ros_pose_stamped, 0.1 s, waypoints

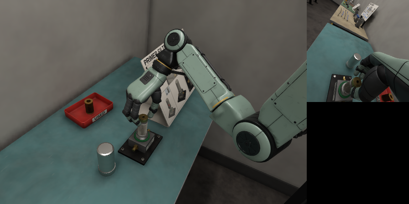R 448 -171 147, -1 0 -100, 66 75 0, 35, tips 19 29 148, 31 83 149, 8 84 149, -13 48 80. Camera 326 337 636, 14 -77 -63, -96 -25 9
pose: {position: {x: 0.4483, y: -0.1711, z: 0.1472}, orientation: {x: -0.351, y: -0.937, z: -0.001, w: 0.004}}
gripper: {position: 0.0353}
thumb: {thumb_x: 0.0194, thumb_y: 0.0289, thumb_z: 0.1484}
index: {index_x: 0.0312, index_y: 0.0828, index_z: 0.1493}
middle: {middle_x: 0.0078, middle_y: 0.0837, middle_z: 0.1495}
ring: {ring_x: -0.0134, ring_y: 0.0482, ring_z: 0.0796}

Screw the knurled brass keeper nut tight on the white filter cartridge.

pose: {position: {x: 0.4485, y: -0.1723, z: 0.1469}, orientation: {x: -0.355, y: -0.935, z: -0.002, w: 0.004}}
gripper: {position: 0.0267}
thumb: {thumb_x: 0.0194, thumb_y: 0.0340, thumb_z: 0.1484}
index: {index_x: 0.0312, index_y: 0.0798, index_z: 0.1493}
middle: {middle_x: 0.0077, middle_y: 0.0786, middle_z: 0.1495}
ring: {ring_x: -0.0135, ring_y: 0.0483, ring_z: 0.0790}
